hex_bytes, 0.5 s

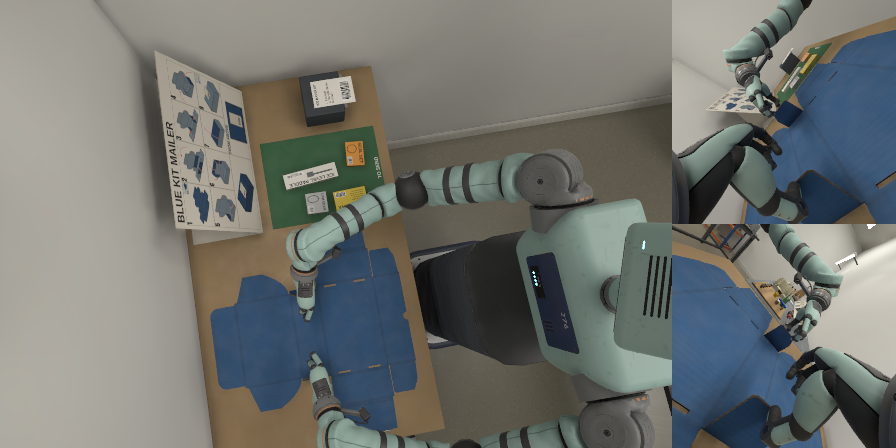R -58 1137 -21, -14 97 -20, 2 -19 -98, 25, tips 13 13 90, 13 66 91, 5 36 62. L -29 1139 -182, -19 97 13, 31 19 -93, 25, tips 13 -13 91, 14 -66 92, 5 -37 62. Base. Camera 1209, 2 99 16, 100 -2 0

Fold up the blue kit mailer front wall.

BB387C828A2C9CA636B0F80780080D8008008008008008009B97CB6BCA0D7CC544AF4800800800800800800800800800800800800
